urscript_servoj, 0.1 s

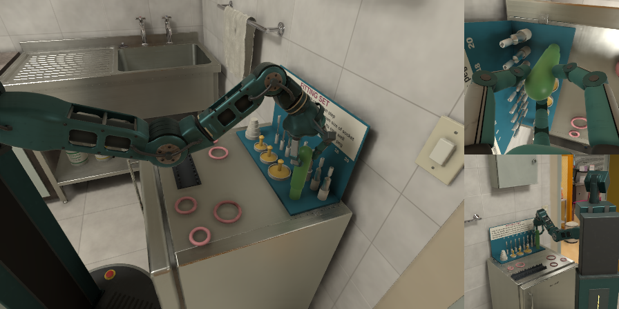R joints -31 60 66 -15 -76 -159, 657 320 168, 19 11 -98, -97 -14 -20, 34, tips 0 -26 152, 21 12 152, -22 12 153. Torso joints 613. Base. Camera 600 -256 588, -19 77 -61, 97 25 2
servoj([-0.5498, 1.0424, 1.1505, -0.2646, -1.3221, -2.7704])
rq_move(197)
set_thumb([0.000, -0.026, 0.152])
set_index([0.021, 0.012, 0.152])
set_middle([-0.022, 0.012, 0.153])
set_torso([0.613])
set_base([0.000, 0.000, 0.0000])

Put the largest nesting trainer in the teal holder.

servoj([-0.5506, 0.9854, 1.1400, -0.2708, -1.2557, -2.7506])
rq_move(223)
set_thumb([0.000, -0.017, 0.149])
set_index([0.011, 0.006, 0.147])
set_middle([-0.011, 0.006, 0.148])
set_base([0.000, 0.000, -0.0005])
